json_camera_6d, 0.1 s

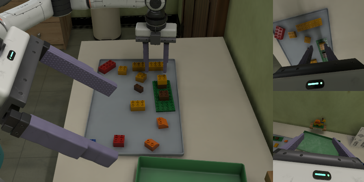R -43 38 479, 80 43 42, 5 64 -77, 128. L 67 -79 1175, 3 77 64, 99 4 -10, 50. Base. Camera 774, -3 -77 -64
{"right": {"position": [-0.043, 0.038, 0.479], "rotation": [0.599, -0.636, -0.487, 0.055, 0.639, -0.767], "gripper": 0.128}, "left": {"position": [0.067, -0.079, 1.175], "rotation": [0.106, -0.642, 0.759, 0.994, 0.043, -0.102], "gripper": 0.050}, "base": [0.000, 0.000, 0.000]}

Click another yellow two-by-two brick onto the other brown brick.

{"right": {"position": [-0.043, 0.038, 0.479], "rotation": [0.599, -0.636, -0.488, 0.055, 0.640, -0.767], "gripper": 0.128}, "left": {"position": [0.030, -0.090, 1.197], "rotation": [0.359, -0.608, 0.708, 0.933, 0.214, -0.290], "gripper": 0.050}, "base": [0.000, 0.000, 0.000]}
